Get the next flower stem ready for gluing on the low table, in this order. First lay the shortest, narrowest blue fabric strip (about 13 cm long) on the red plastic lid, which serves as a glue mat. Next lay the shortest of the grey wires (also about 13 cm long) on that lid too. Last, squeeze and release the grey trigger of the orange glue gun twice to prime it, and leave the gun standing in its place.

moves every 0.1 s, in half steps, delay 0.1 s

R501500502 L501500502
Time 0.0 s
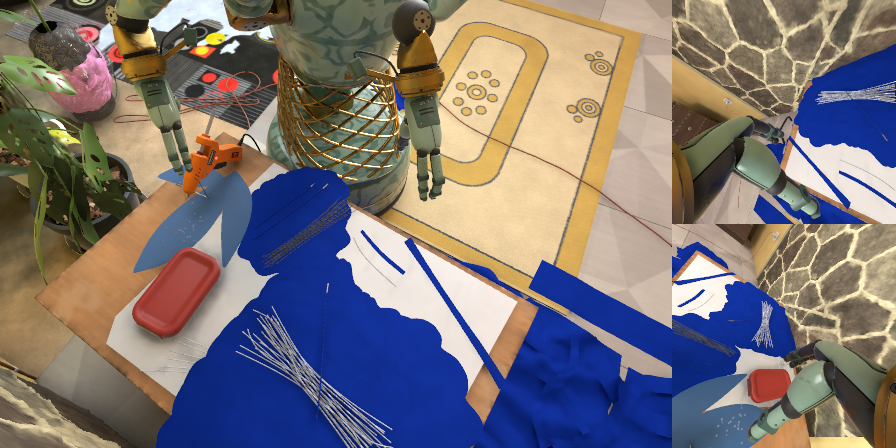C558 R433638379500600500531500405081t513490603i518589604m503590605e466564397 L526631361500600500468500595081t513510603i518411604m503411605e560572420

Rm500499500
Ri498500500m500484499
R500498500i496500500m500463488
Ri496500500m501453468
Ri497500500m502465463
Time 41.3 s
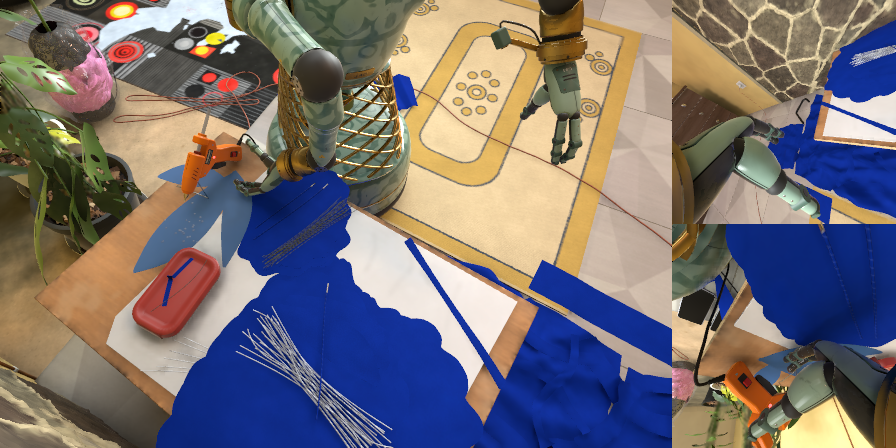C558 R448683407417505556472583451081t513490603i518588604m503586606e490607384 L578631378500600500468500595081t513510603i518411604m503411605e596579450

Rt500501500i500499500m500500499
R495500503t500509501i500490501m500490500
R490502508499500498500i500488501m500488500
R482502512497498495500t500507501m500495500e488498492
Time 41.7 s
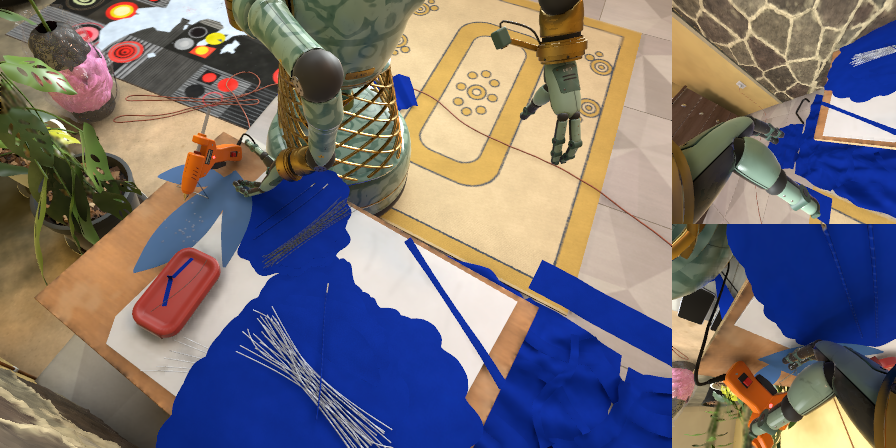C558 R447684407417506556473583451070t513497604i518579606m503580605e490607384 L578631378500600500468500595081t513510603i518411604m503411605e596579450

R472502517496498493500t500505500i500498499m500497500e488496492
R467504522496498491500t500506501i500499500m500498500e491502495
R465504524496498491500t500516501i500493501m500494500e488502492
R467504524496500491500t500505500i500496500m500498500e491506495
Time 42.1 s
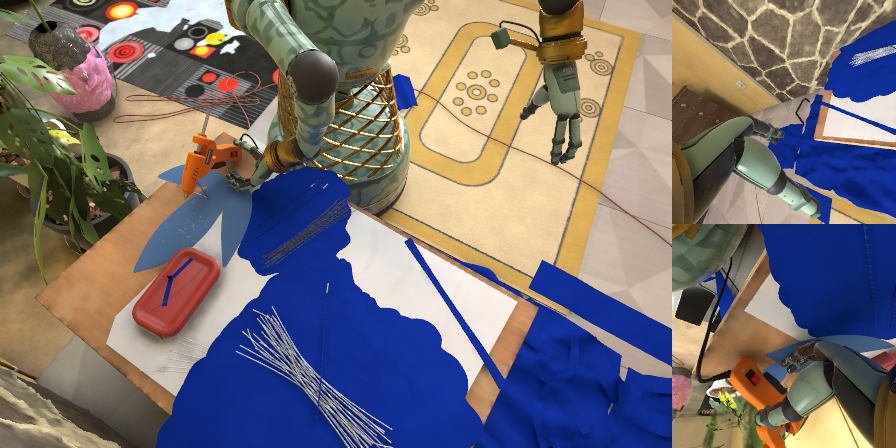C558 R441684412417513554479583448058t513505605i518575606m503576605e487607383 L578631378500600500468500595081t513510603i518411604m503411605e596579450

R469506521498500493500t500497499i500502500m500501500e497508497
R475506516e500514500
R480506513e500514500
R485504510e502510501
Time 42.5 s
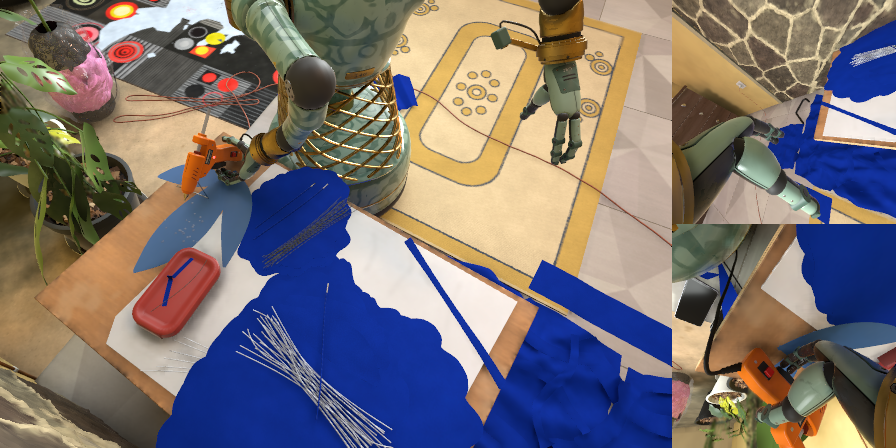C558 R435686415417515554481583447061t513503604i518576606m503576605e487609383 L578631378500600500468500595081t513510603i518411604m503411605e596579450

R490504508e500508500
Re496506499
hold
hold
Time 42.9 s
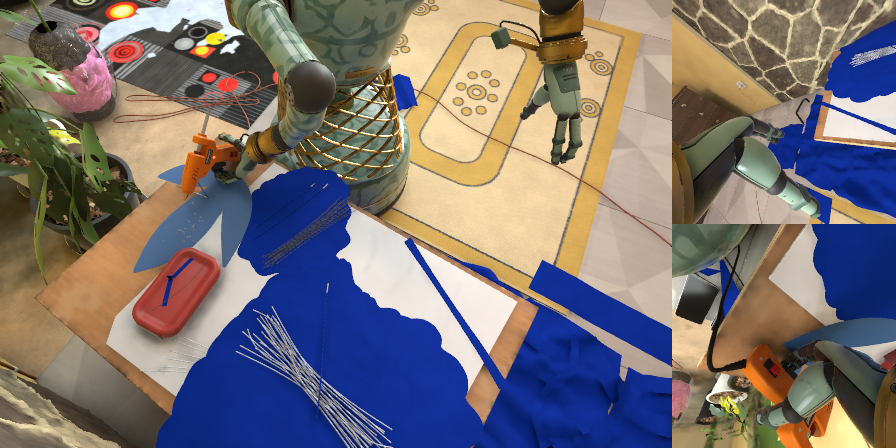C558 R434686416417515554481583447062t513502604i518576606m503577605e487611383 L578631378500600500468500595081t513510603i518411604m503411605e596579450

Rt500502500i500501500m500499500
Rt500510500i500493500m500491500
Rt500513500i500490500m500488500
Rt500512500i500491499m500495500
Rt500511500i500490500m500504500
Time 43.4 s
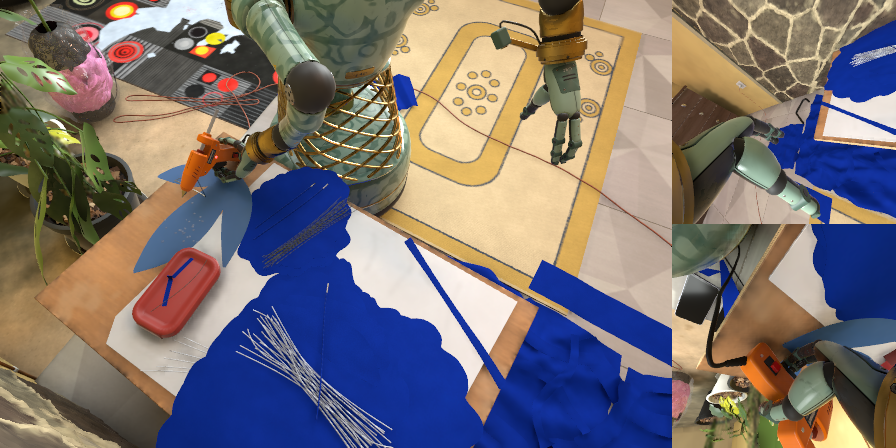C558 R434686416417516554481583447042t513513604i518568606m503569606e487611383 L578631378500600500468500595081t513510603i518411604m503411605e596579450

Rt500499500i500498500m500499500
Rt501510498i500492499m500493499
Rt502523493i499484496m500487497
Rt503531489i499479495m500487497
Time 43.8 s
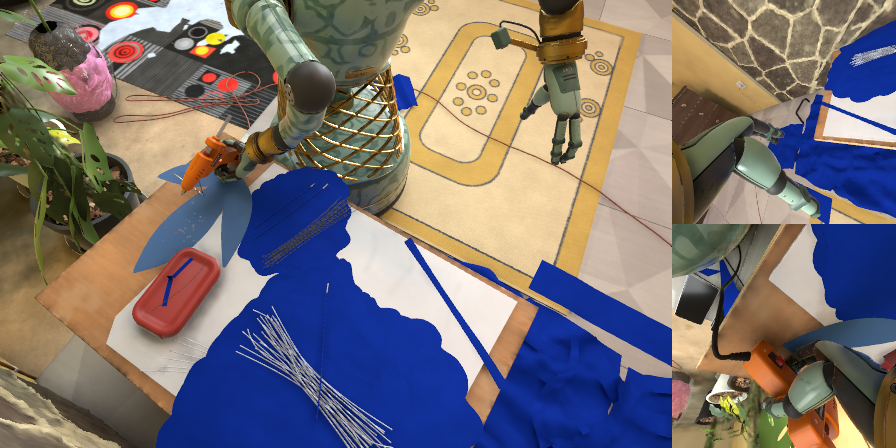C558 R434686416417516554481583447030t513521603i518563605m503564604e487611383 L578631378500600500468500595081t513510603i518411604m503411605e596579450

Rt502525491m500492498
Rt503524491i500482495m500491498
Ri500484495m500493499
Rm500494499
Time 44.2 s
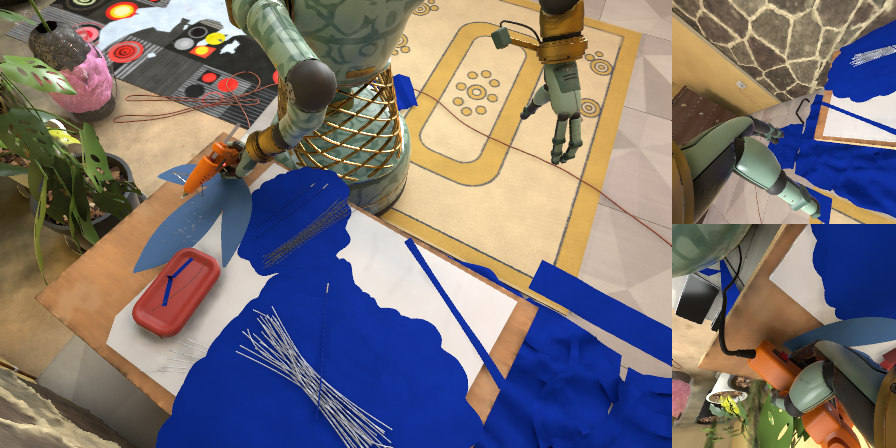C558 R434686416417516554481583447003t513536599i518550602m503552602e487610383 L578631378500600500468500595081t513510603i518411604m503411605e596579450

Rt502510498i499491498m500496500
Rt500503501i499496500m500500501
Rt500499502i500499501m500503502
R499500504t500495502i500502501m500506502
Rt500496502i500502501
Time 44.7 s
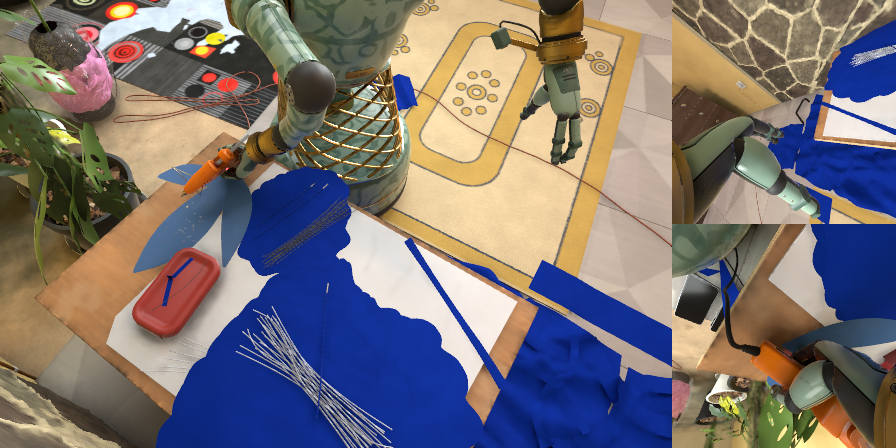C558 R434686416417515554481583447009t513530602i518553604m503552603e487611383 L578631378500600500468500595081t513510603i518411604m503411605e596579450

Rt500496501m500503501
hold
Rt500498500i500499500
Ri500500501m500501500
